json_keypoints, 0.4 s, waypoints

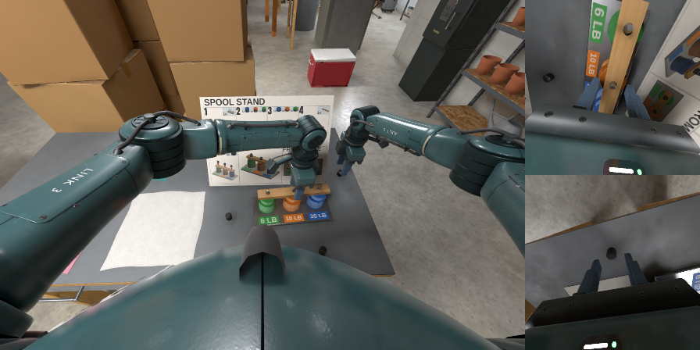R 593 -290 847, 1 -1 -100, -100 0 -1, 42. L 458 -100 900, 0 1 -100, 99 11 0, 46. Base. Head 0 50. Camera 106 0 1389, 64 0 -77, 0 -100 0
{"right": {"points": [592.0, -289.6, 967.4, 624.5, -290.2, 847.7, 562.1, -290.3, 847.1]}, "left": {"points": [458.1, -100.7, 1019.8, 490.7, -96.4, 899.7, 424.8, -103.7, 899.9]}, "base": [0.0, 0.0, 0.000], "head": [0.000, 0.879]}

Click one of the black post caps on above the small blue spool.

{"right": {"points": [591.9, -289.1, 961.3, 624.3, -289.6, 841.6, 561.9, -289.7, 841.0]}, "left": {"points": [459.1, -99.3, 1061.3, 490.6, -94.2, 941.0, 424.6, -101.0, 941.7]}, "head": [0.000, 0.876]}
